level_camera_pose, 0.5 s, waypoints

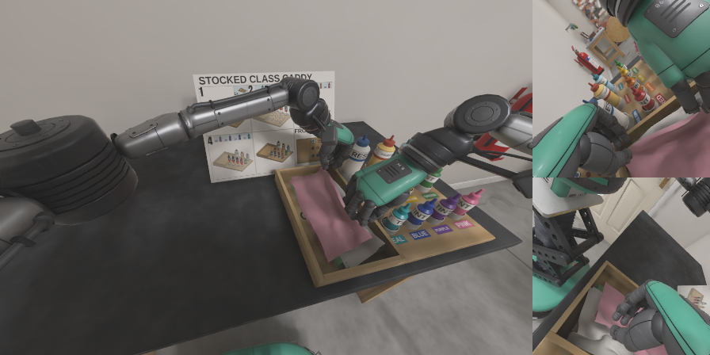R 218 308 207, 10 99 3, -97 11 -24, 6, tips 16 36 125, 21 56 126, 4 57 126, -13 56 122, -27 58 110. L 179 293 362, 8 99 10, -97 10 -23, 7, tips 15 -35 124, 21 -57 126, 4 -57 126, -12 -58 122, -27 -60 109. Base. Head -9 31. Camera 401, 2 69 72, 100 -3 0
R554577302510599503403511476006t500500500i500500500m500500500r500500500l500500500 L545573341508599510403510477007t500500500i500500500m500500500r500500500l500500500 B500500500 E500500

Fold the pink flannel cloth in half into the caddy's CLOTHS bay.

R554582299504600502403505476000t500510498i500492499m500491499r500495500l500495500 L546583336504600502403505477000t500494499i500507499m500507500r500506500l500506500
